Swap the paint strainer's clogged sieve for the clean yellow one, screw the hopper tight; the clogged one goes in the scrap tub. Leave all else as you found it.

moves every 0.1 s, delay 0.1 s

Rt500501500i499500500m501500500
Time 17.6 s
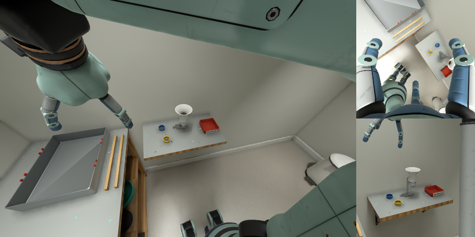C543 R453543304471589535576499565142t500418647i571541647m429541647e551508254

R500502504499502500500t500505500i496498500m504498500
R501505511498506500500
R501509519496511499500t500504500i496498500m504498500
R502513527494515499500t500503500i497498500m503498500
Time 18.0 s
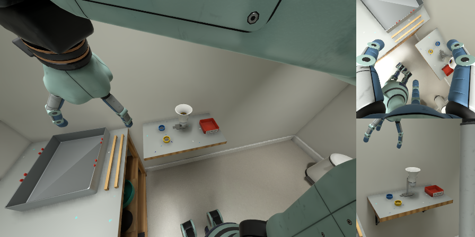C543 R454545307473590535580501560138t500423647i567539647m433539647e550508255

R504517535493519500500t500503500i497498500m503498500
R507520542493523500500i500499500m500499500
R511522544492524500500t500507502i490494502m510494502
R513523544492524500500t500501500i499500500m501500500
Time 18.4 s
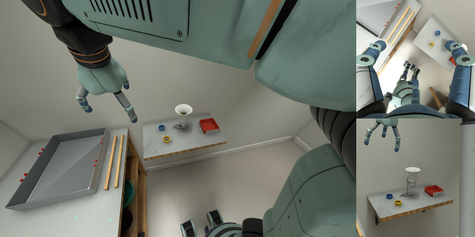C543 R456553323484594530594506533132t500426647i564537647m436537647e541510259

R516523544493524500500t500509502i487493502m513493502
R518522544494524500500t500498499i502501499m498501499
R521522543494524500500t500497499i504502499m496502499
R523523541494523500500i507504498m493504498
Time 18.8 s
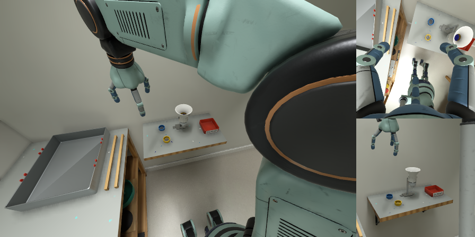C543 R466564345494597522599508492122t500429648i559534648m441534648e531515271

R525523539495522500500
R527522538495522500500i502501499m498501499
R529522537495522501500
R531522536495522501500
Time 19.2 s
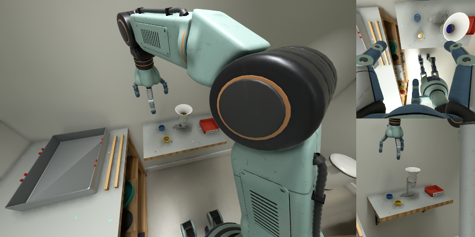C543 R478574361499599514591507459130t500427647i563536647m437536647e528520282

R533521534495522501500
R535521533496521501500
R537521531496520500500
R537520529496520500500
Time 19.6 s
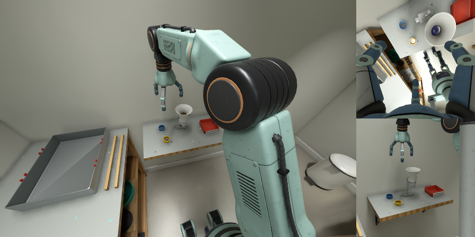C543 R491582374500600508575505434130t500427647i563536647m437536647e529525290

R536519525496519501500
R533517521497517501500
R527515516498513501500
R520514511498510500500
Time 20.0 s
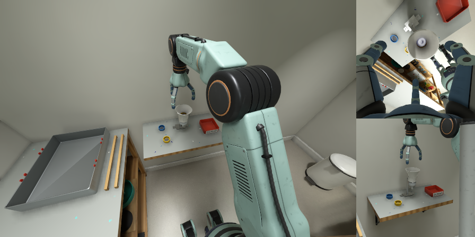C543 R508591385500600501553501415130t500427647i563536647m437536647e533532301

R512514507499506500500
R505514503
R501511500
R500507500
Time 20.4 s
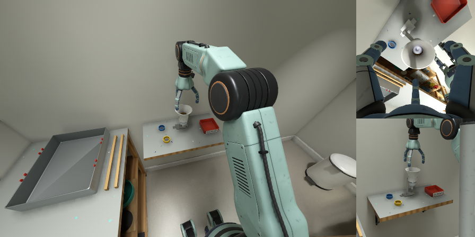C543 R511596387500600500548500412130t500427647i563536647m437536647e535534303

R500504500
hold
hold
hold
hold
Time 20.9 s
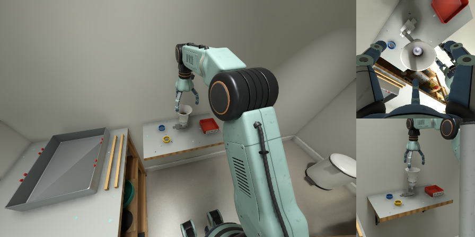C543 R511598387500600500548500413130t500427647i563536647m437536647e535533303

R499507493t500508500i494496500m506496500
R499515487t500513500i489494500m511494500
R499521489500499500500i489494500m511494500
R500524496t500507500i489494500m511494500
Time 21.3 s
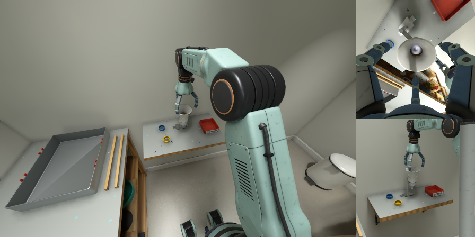C543 R511602383500600500549500413113t500436647i556532647m444532647e535531300

R500528499t500504500i489494500m511494500
R500529500t500503500i489494500m511494500
R500523500t500506500i490494500m510494500
R500516500t500508500i496497500m504497500
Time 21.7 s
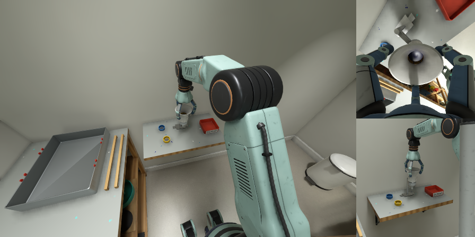C543 R511615383500600500549500413087t500443647i542524647m458524647e535532301

R500510500t500509500i496497500m504498500
R500506500t500509500
Rt500499500
Rt500506499i489494498m512493498
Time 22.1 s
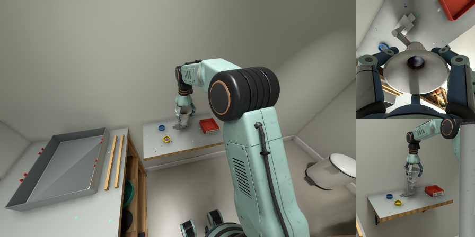C543 R511618383500600500549500413076t500452647i539522647m461523647e534533302

Rt500504500i499500500m501499500
Rt500511498i490495498m510494498
Rt500501500i505503501m495503501
hold
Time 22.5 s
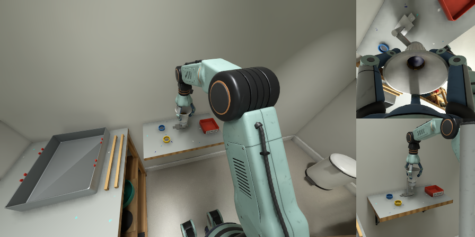C543 R511618383500600500549500413060t500459646i532519646m468518646e534533302

Rt500497501
hold
Rt500505500i496497500m504497500
R500501500500499500500i496497500m504497500
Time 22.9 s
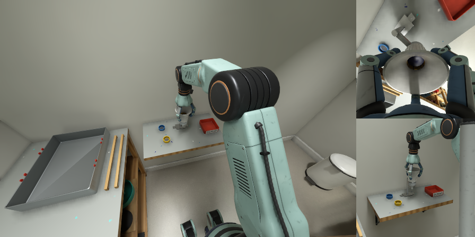C543 R511618383500600500549500413071t500456647i538522647m463522647e534533302

R500501500500498500500t500505500i496497500m504497500
Rt500505500i495498500m505498500
Rt500505500i495498500m505498500
Rt500505500i495498500m505498500
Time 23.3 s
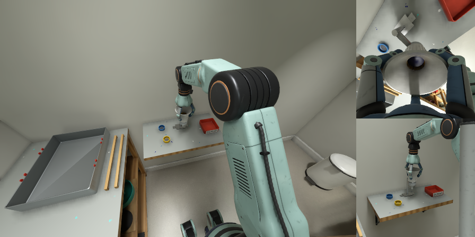C543 R511618383500600500551500414057t500464647i532518647m469518647e534533302

Rt500502500i499500500m505497500
Rt500505499i493496498m507496498
Rt500516495i480488492m519488492
R500500500500497501500t500526490i469482484m530482484
R500500500500495501500t500528488i467481482m532481482
R500500500500494500500
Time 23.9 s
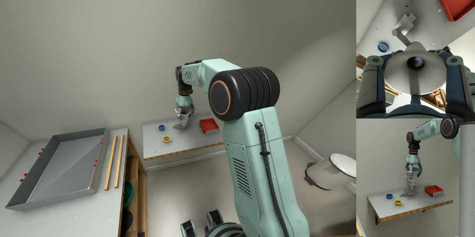C543 R511618383499600500552500415051t500466646i529517646m471516646e534533302

R500499500500493500500i469480483m533483482
R500499500500494500500
Ri470479483
hold
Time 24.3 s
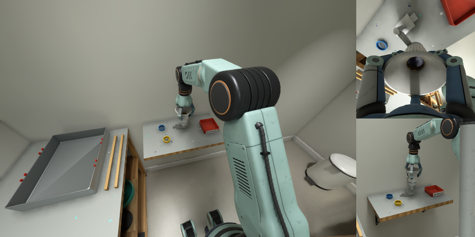C543 R511618383500600500558500419051t500466646i528518646m471516646e534533302

hold
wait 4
R500498500500476501500
R500498500499454501500
R500498500500446500500i471478483m534484482
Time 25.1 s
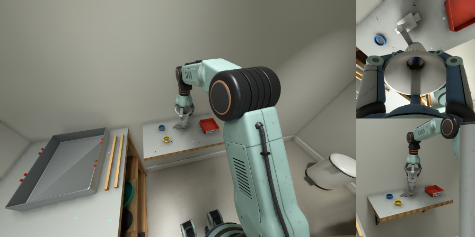C543 R511618383499600500576501435051t500466646i528518646m471516646e535532302

R500498500500445500500
R500498500500445501500
R499498500499445501500m532482483
R499498500500446500500
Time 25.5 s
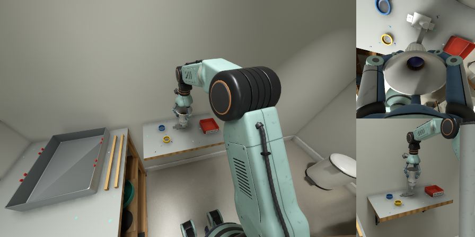C543 R511618383499600500599501510051t500467646i529517646m472517646e535532301

R499498500500446500500
R499498500499446501500
R499498500499446501500
R499498500500445500500
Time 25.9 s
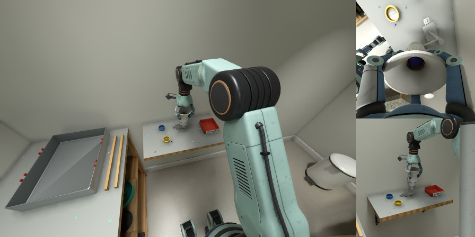C543 R511618383499600500552500585051t500466646i529516646m472517646e534533301

R499498500500446500500i469480484
R499498500499447501500
R499498500499446501500
R499498499500446500500
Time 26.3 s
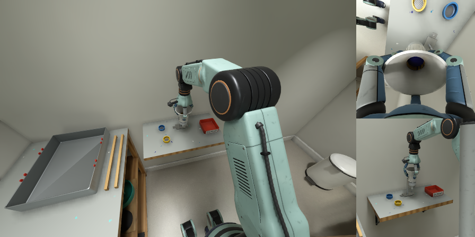C543 R511618383499600500474499597051t500466646i529517646m472517646e535532302

R499498499500446500500
R499498499499446500500
R499498499499446500500
R499498499499446500500m532481483
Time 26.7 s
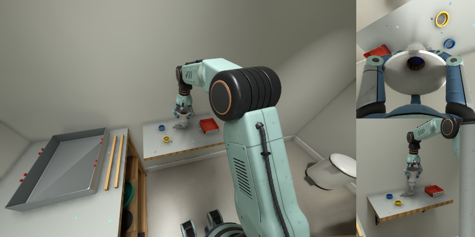C543 R511618383499600500412499547051t500466646i529517646m472517646e535532301

R499498499500446500500
R499498499500445500500
R500498499499446500500
R500498499499447500500
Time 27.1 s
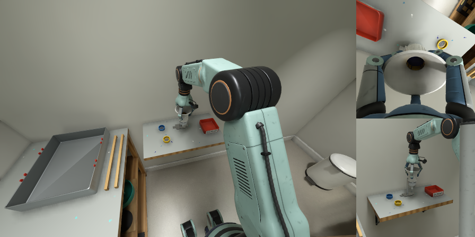C543 R511618383499600500405499469051t500466646i529517646m472517646e535533302

R500498499500446500500
R500498499500446500500
R500498499500446500500
R500498500500445500500
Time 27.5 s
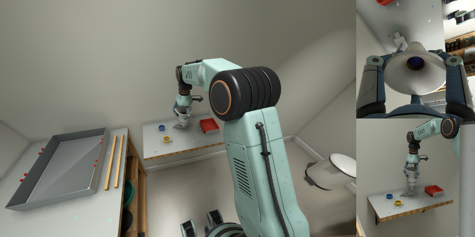C543 R511618383499600500458500409051t500466646i529517646m472517646e535532301

R500498500500449500500
R500499500500468500500
hold
hold
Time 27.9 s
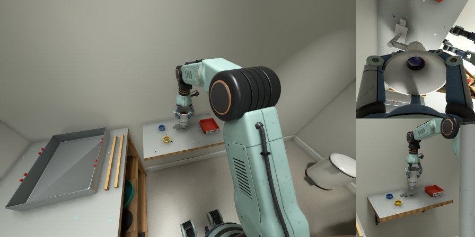C543 R511618383499600500505500400051t500466646i529517646m472517646e535532302

hold
R500499500500501500500t500514496i483489494m517490494
R500499500500502500500t500499500i499500500m500499500
R500499500500504500500t500498500i502501500m498501500
R500499500500510500500t500496500i503502500m497502500
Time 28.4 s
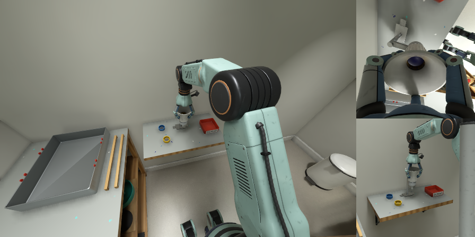C543 R511618383499600500504500400052t500465646i530517646m471517646e535532302

R500499500500527500500t500494500i505503500m494503500
R500500500500544499500i505503500m494503500
R500500500500552499500t500497500i503502500m496502500
R500500500500555500500
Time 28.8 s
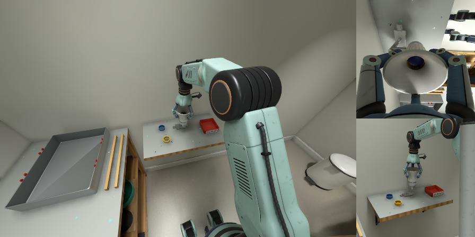C543 R511617383499600501466500406064t500459646i535520646m466520646e535532301

R500500500500555500500
R500500500500554500500
R500500500500554500500
R500500500500554500500
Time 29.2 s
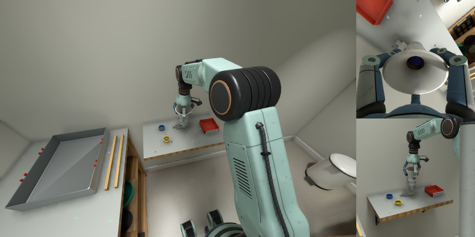C543 R511617383499600500404499471066t500459646i536520646m465521646e535532301

R500499500500554500500
R500499500500554499500
R500500500500554499500
R500500500500555500500
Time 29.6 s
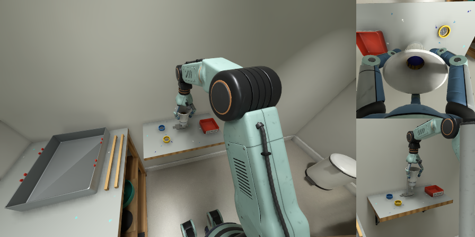C543 R511617383500600500413500550066t500459646i536520646m465521646e534532302

R500500500500554500500
R500500500500554500500
R500500500500555500500
R500499500500554500500
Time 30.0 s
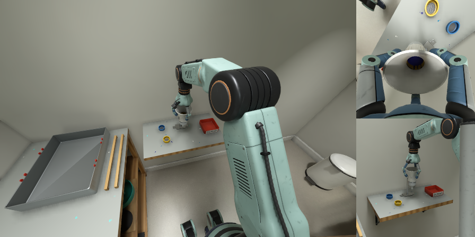C543 R511617383500600500478500598066t500459646i536520646m465521646e535532302

R500499500500554500500
R500500500500554500500
R500500500500554499500
R500500500500554499500
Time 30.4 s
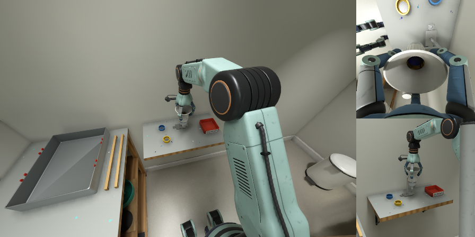C543 R511617383499600500556501583066t500459646i536520646m465521646e535533302

R500500500501554500500
R500500500501554500500
R500499499500555500500
R500500500500555500500
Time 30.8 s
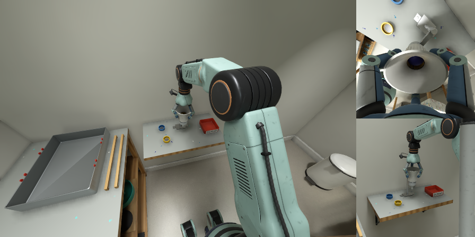C543 R511617383499600500597501526066t500459646i536520646m465521646e535532301

R500500500500554499500
R500500500500554499500
R500500500500554500500
R500500500500551500500
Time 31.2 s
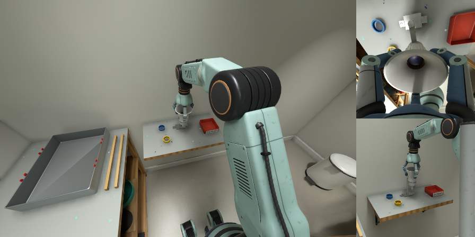C543 R511617383500600500585500447066t500459646i536520646m465521646e535532301

R500500500500531500500
R500500500500511500500
hold
hold
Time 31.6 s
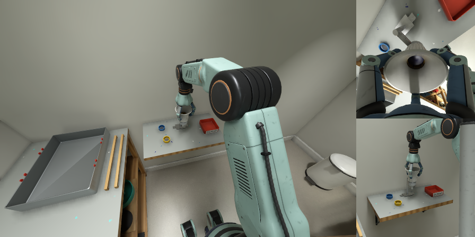C543 R511617383499600500549501413066t500459646i536520646m465521646e535532301

hold
hold
hold
R500501500
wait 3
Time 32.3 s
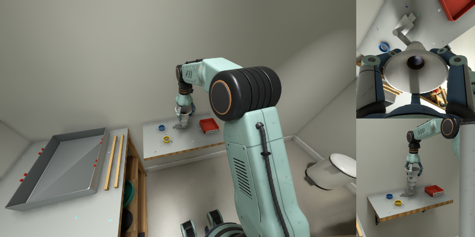C543 R511617383499600500550501413066t500459646i536520646m465521646e535532302

R500501500500499500500t500505500i496498500m504497500
R500502500500498500500
R500502500i496498500
Rt500505500i496498500m504498500
Rt500505500i496498500m504498500
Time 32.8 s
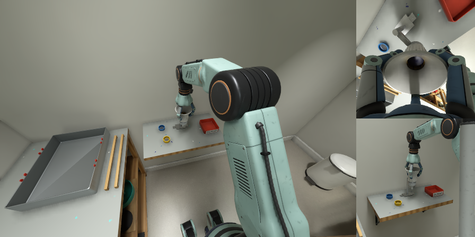C543 R511617383499600500551501414058t500463646i532519646m468518646e535533302

R500500500500496500500t500499500i496498500m504498500
R500500500500477500500t500509497i488493496m511493496
R500500500500456500500t500520493i476486490m523486490
R500500500500447500500t500528488i467480482m532482482
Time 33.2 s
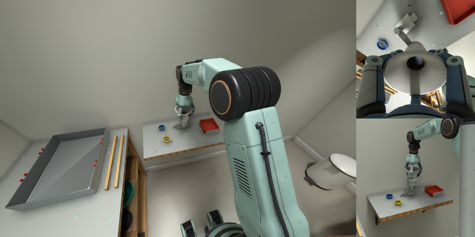C543 R511617383499600500570501429053t500465646i530518646m471516646e535532302

R500499500500446500500t500527489m531483484
R500499500500446500500i469480483
R500499500500445501500
R499499500499445501500
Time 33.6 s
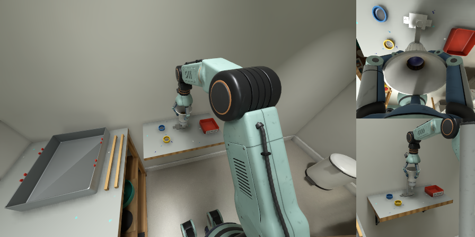C543 R511617383500600501600500492051t500467646i529518646m472516645e535532301

R499499500499445500500
R499499500500444500500
R499499500500445500500
R499498500499445500500
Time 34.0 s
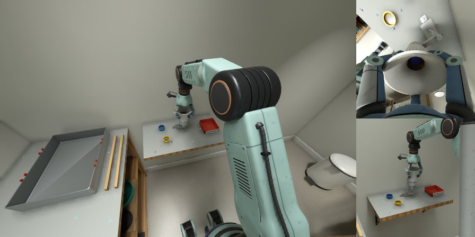C543 R511617383500600500573500569051t500467646i529518646m472516645e534532301

R499498500499445501500
R499498500500445501500
R499498500500445500500
R499498500499445500500
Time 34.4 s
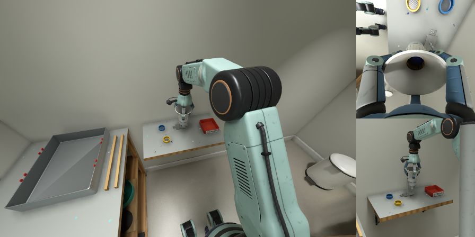C543 R511617383499600501499499600051t500467646i529518646m471516645e535532301

R499498500499445500500i470479483m531484484
R499498499500446500500
R499498499500446500500
R499498499499445500500
